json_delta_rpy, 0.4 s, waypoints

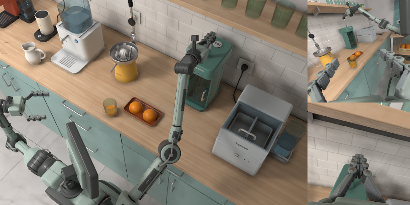R 861 -183 479, 100 2 -6, 2 -100 0, 0. L 275 316 244, 62 -78 -7, -78 -62 -2, 116. Camera -139 -551 1416, 48 33 -81, 56 -83 0

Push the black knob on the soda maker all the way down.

{"right": {"position": {"x": 0.0, "y": 0.0, "z": -65.0}, "rotation": {"roll": 0.4, "pitch": 1.6, "yaw": 0.1}, "grip": 0.01}, "left": {"position": {"x": 0.1, "y": -0.2, "z": 0.0}}}
